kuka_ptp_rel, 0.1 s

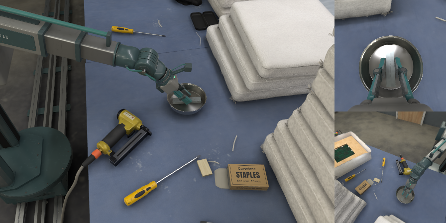R joints 21 79 91 91 11 -42 162, 779 -242 38, 61 -9 -78, -15 -99 0, 21. Torso joints 599. Camera 548 -975 834, 14 64 -75, 98 -21 0

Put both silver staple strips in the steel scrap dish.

GRIP(0.2)
